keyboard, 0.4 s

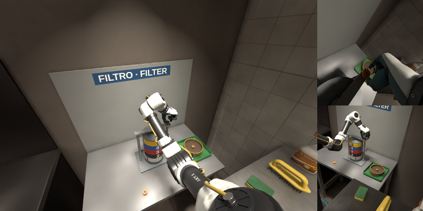R 60 488 602, 0 100 1, 77 0 64, 15, tips 9 28 121, 16 73 126, 6 44 74, -10 40 66, -22 40 57. Base. Camera 790, 0 52 85, 100 0 0

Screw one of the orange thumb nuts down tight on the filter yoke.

> a2 f1 w2 q22 z7 thumb -3 14 1 little 0 0 2 B 1 1 0.1
